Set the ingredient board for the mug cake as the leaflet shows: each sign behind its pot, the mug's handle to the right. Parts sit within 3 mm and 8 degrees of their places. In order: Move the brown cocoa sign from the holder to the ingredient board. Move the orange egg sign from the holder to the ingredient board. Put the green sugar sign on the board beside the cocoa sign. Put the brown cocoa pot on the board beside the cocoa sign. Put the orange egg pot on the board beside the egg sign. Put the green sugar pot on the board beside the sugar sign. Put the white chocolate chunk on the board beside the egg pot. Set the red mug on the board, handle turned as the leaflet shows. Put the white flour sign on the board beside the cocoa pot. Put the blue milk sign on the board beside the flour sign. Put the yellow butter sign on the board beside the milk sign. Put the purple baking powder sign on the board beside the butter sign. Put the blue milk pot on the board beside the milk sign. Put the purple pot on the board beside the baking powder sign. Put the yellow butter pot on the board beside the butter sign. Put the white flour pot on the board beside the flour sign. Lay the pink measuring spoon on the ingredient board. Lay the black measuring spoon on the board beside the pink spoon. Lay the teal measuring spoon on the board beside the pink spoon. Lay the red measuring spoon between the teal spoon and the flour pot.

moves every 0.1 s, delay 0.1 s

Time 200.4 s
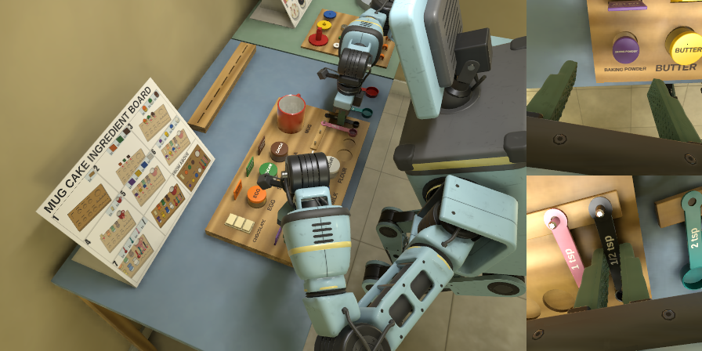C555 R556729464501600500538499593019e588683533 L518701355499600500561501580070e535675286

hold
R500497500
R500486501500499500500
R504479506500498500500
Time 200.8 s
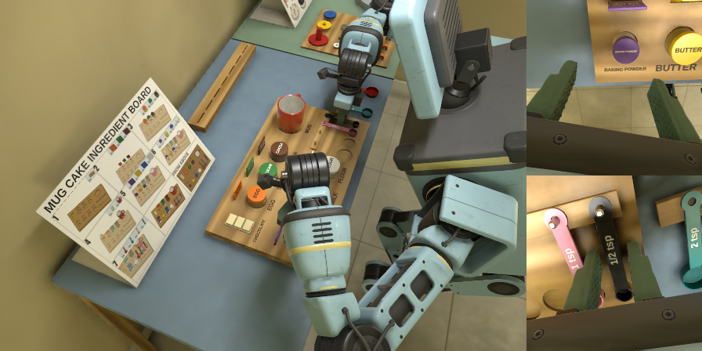C555 R556727464501600500538499593026e588682533 L518701355499600500561501580070e535675286

R514485518500497500500
R521496528500497500500
R522507530500497500500
R519512527500496500500
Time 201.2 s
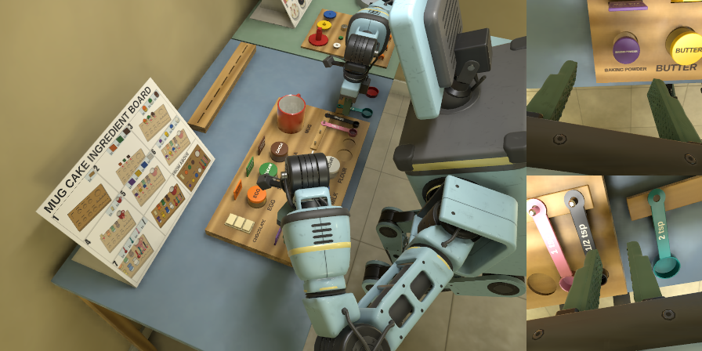C555 R561722471501600500534499594026e596680538 L518701355499600500561500580070e535675286

R514511520500496500500
R510507513500497500500
R505504507
hold
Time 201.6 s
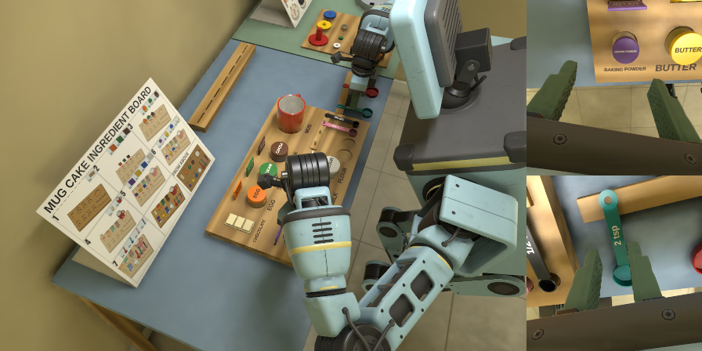C555 R568727480501600500529500596026e610683544 L518701355499600500561500580070e535675286

hold
R500508499e500500500
R500516499
R500517500
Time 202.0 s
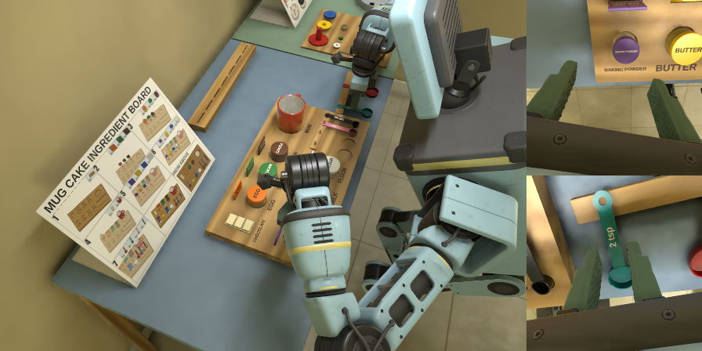C555 R568728481501600500529500596026e611684544 L518701355499600500561500580070e535675286

R500514500
R500508500
R500503500
hold
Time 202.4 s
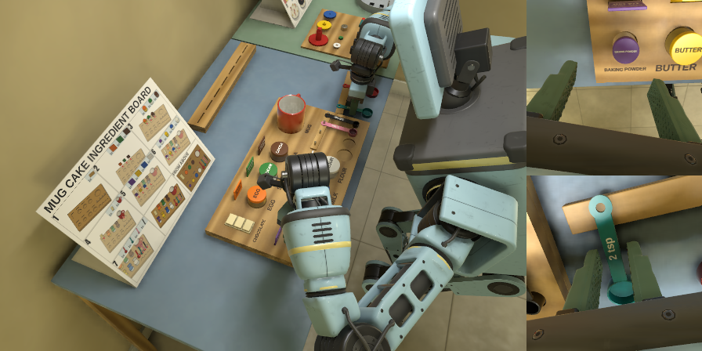C555 R568734481501600500529500596026e611686544 L518701355499600500561501580070e535675286

hold
R500500500500500500474
hold
hold
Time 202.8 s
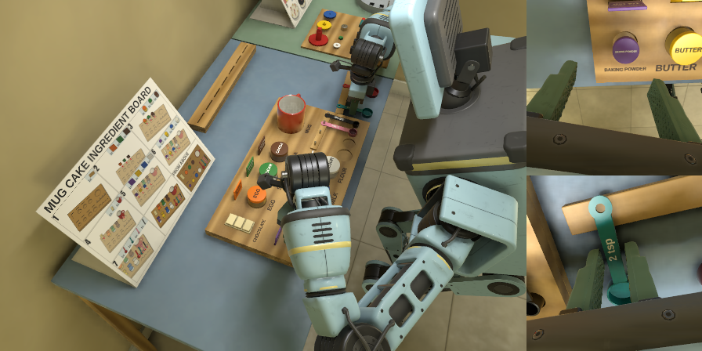C555 R568734481501600500529500596015e611687544 L518701355499600500561501580070e535675286

hold
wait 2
R500498500
R499488498500501500500
R497477495
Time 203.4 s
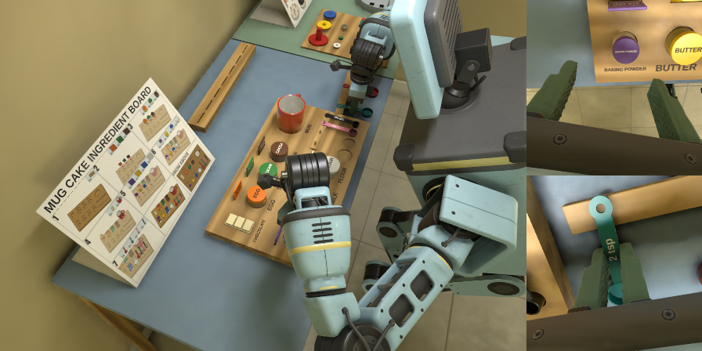C555 R568733481501600500529500596013e611686544 L518701355499600500561501580070e535675286

R492471486500502500500
R487470476
R481477467500502500500e456485480
R477487461500502500500e452487474
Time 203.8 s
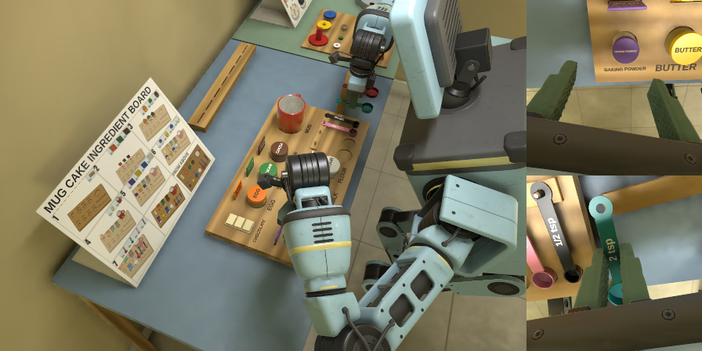C555 R563720471501600500532500595013e597679538 L518701355499600500561501580070e535675286

R476494459500502500500e453492470
R477498459500502500500e457495468
R479502462499502500500e464499469
R482506468499502501500e473500474
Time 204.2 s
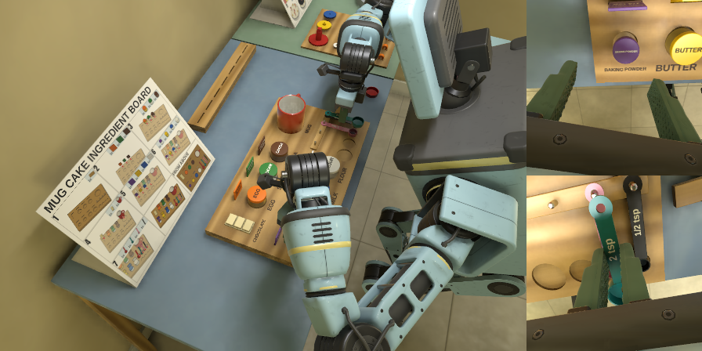C555 R553719453501600501535499594013e578677524 L518701355499600500561501580070e535675286

R488509478
R493511488500501500500
R497508495500501500500
hold
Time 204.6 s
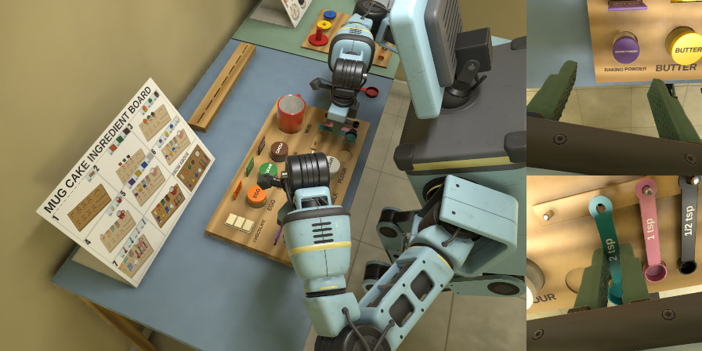C555 R549723446501600501537499593013e573678519 L518701355499600500561501580070e535675286

R500500500
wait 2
R500502500
R500504500
R500505500
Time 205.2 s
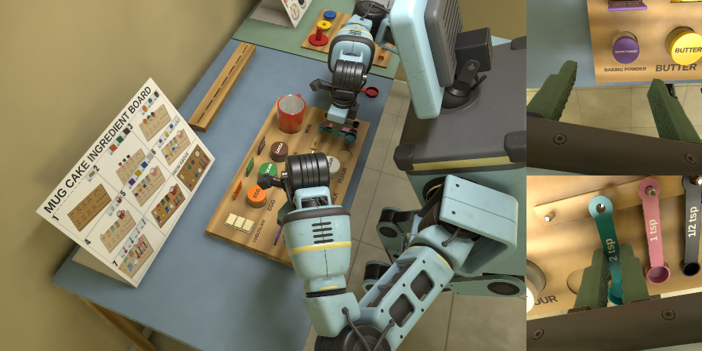C555 R549723446501600500537499593013e573679518 L518701355499600500561501580070e535675286

R500505500
R500506500
R500506500
R500506500
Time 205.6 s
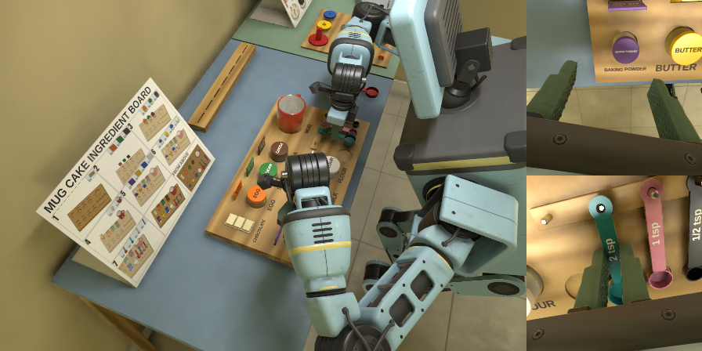C555 R549726446501600500537499593013e573680518 L518701355499600500561501580070e535675286

R500505500
R500505500
R500504501
hold
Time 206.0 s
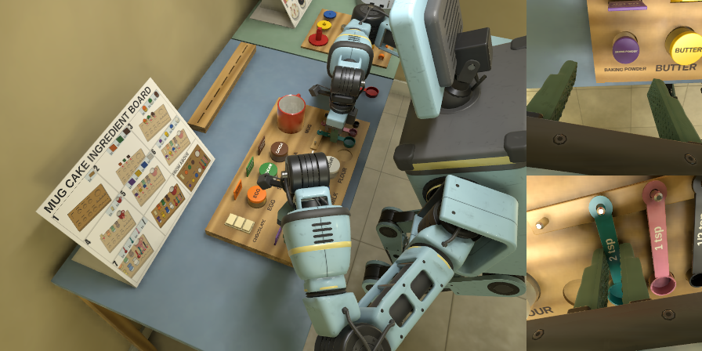C555 R549728446501600500537499593013e573682518 L518701355499600500561501580070e535675286

R500501500
hold
hold
R500501500500500500513
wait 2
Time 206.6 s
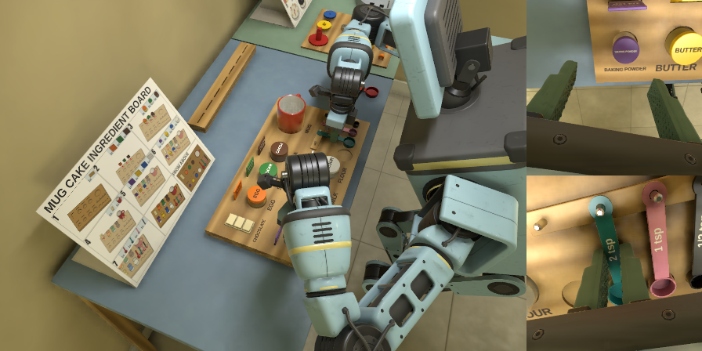C555 R549729446501600500537499593021e573682519 L518701355499600500561501580070e535675286

hold
R501495501
R501483502
R504476510500499500500
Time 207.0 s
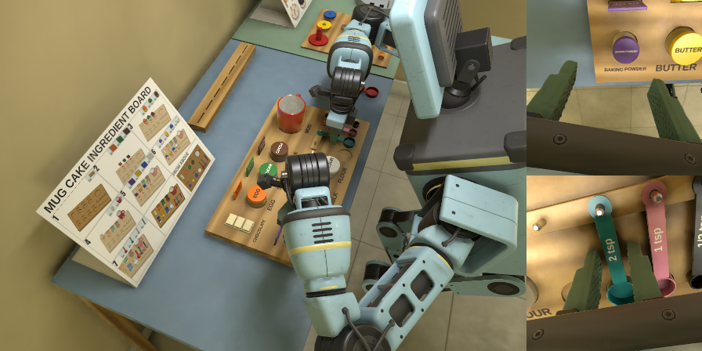C555 R549728446501600500537499593026e573681519 L518701355499600500561501580070e535675286

R511478524
R517485536500499500500
R520494542
R521500544500499500500e544502532
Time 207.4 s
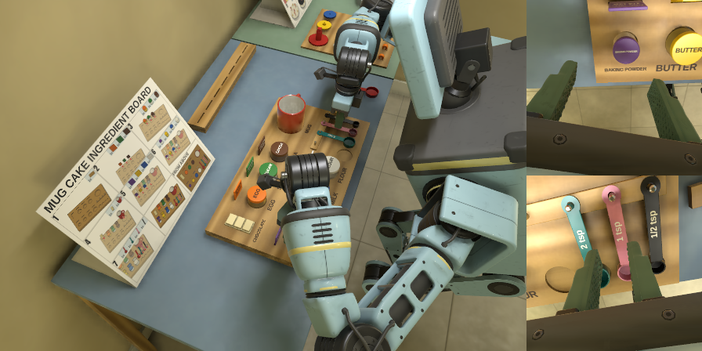C555 R555719458500600500535500594026e585678530 L518701355499600500561500580070e535675286

R521503544500498500500e548503530
R521504544e550505526
R521504544501499499500e551503522
R521504544501499499500
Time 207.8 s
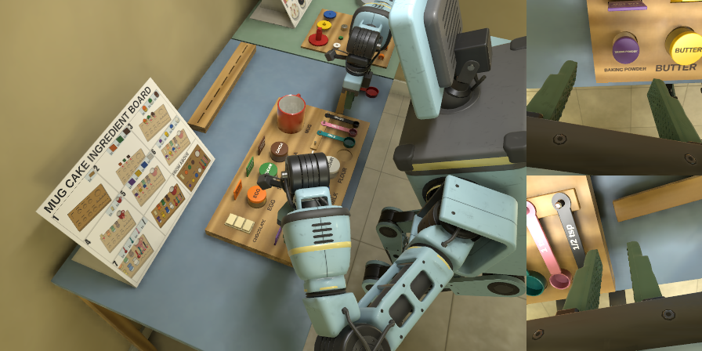C555 R562720475500600500534500594026e602679541 L518701355499600500561500580070e535676286

R521504544
R520506542500499500500
R517508537500498500500
R513510529
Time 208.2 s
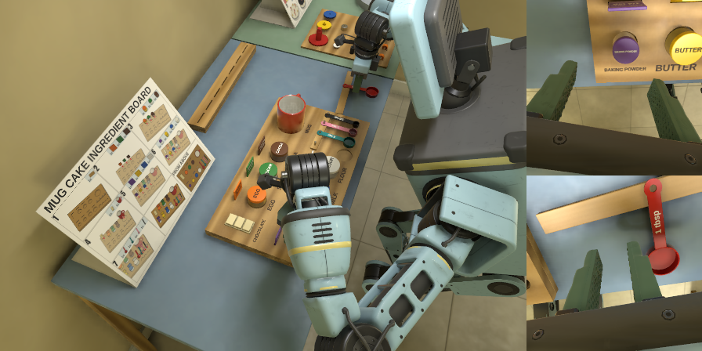C555 R571722495500600500532500595026e626681548 L518701355499600500561500580070e535675286

R509511519501499500500
R505510511
hold
R500501501
